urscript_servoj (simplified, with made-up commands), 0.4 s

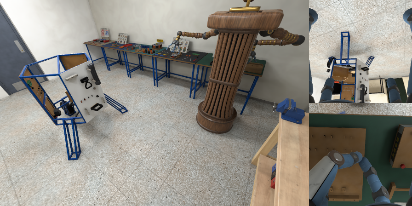R joints 55 74 -115 131 61 -82 37, 455 -170 939, 0 0 -100, 71 70 0, 0, tips 0 -9 178, 131 0 169, 0 8 178, -131 0 169. L joints 31 69 82 92 -83 -77 -10, 138 923 1070, -39 19 -90, 26 -91 -31, 195, tips 0 110 179, 110 0 179, 0 -110 179, -110 0 179. Torso joints 460. Base. Camera -1886 -206 1759, 62 50 -61, 58 -81 -7
right: servoj([0.9591, 1.2931, -2.0148, 2.2835, 1.0653, -1.4378, 0.6412])
right: rq_move(255)
right: set_thumb([0.000, -0.009, 0.178])
right: set_index([0.131, 0.000, 0.169])
right: set_middle([0.000, 0.008, 0.178])
right: set_ring([-0.131, 0.000, 0.169])
left: servoj([0.5415, 1.1979, 1.4268, 1.6104, -1.4493, -1.3408, -0.1787])
left: rq_move(0)
left: set_thumb([0.000, 0.110, 0.179])
left: set_index([0.110, 0.000, 0.179])
left: set_middle([0.000, -0.110, 0.179])
left: set_ring([-0.110, 0.000, 0.179])
set_torso([0.460])
set_base([0.000, 0.000, 0.0000])

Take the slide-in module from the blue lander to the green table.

right: servoj([0.9584, 1.2933, -2.0158, 2.2943, 1.0598, -1.4431, 0.6524])
right: set_thumb([0.000, -0.006, 0.177])
right: set_index([0.131, 0.000, 0.168])
right: set_middle([0.000, 0.004, 0.177])
right: set_ring([-0.131, 0.000, 0.168])
left: servoj([0.5494, 1.1992, 1.4283, 1.6082, -1.4457, -1.3401, -0.1867])
set_base([-0.022, 0.016, 0.0333])
